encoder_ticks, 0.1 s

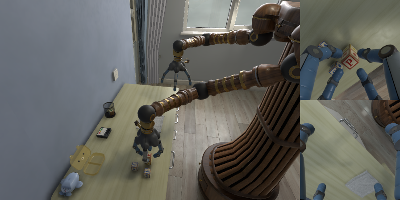R joints 55 74 -90 119 76 -98 -26, 585 -220 939, 0 0 -100, 0 100 0, 195, tips 0 -110 179, 109 0 179, 0 109 179, -109 0 179. L joints -32 56 81 94 -56 -100 34, 682 394 818, 0 0 -100, -1 -100 0, 53, tips 0 36 179, 37 0 179, 0 -36 179, -36 0 179. Torso joints 323. Camera 543 968 1588, 17 -80 -57, -98 -20 -2
2671,2893,1025,3407,2914,936,1749,195,0,-110,179,109,0,179,0,109,179,-109,0,179,1679,2686,2969,3118,1409,915,2433,53,0,36,179,37,0,179,0,-36,179,-36,0,179,323

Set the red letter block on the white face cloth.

2671,2893,1025,3407,2913,936,1749,195,0,-110,179,109,0,179,0,109,179,-109,0,179,1676,2675,2978,3109,1423,929,2441,53,0,36,179,36,0,179,0,-36,179,-36,0,179,323
